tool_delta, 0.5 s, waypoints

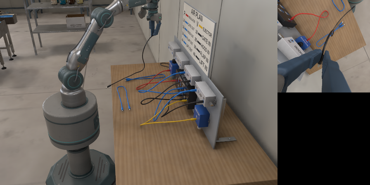R 96 531 1725, 3 100 1, -73 2 69, 8. Base. Camera 1663, -1 50 87, 100 1 0

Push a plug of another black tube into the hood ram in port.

R547432553501501574498
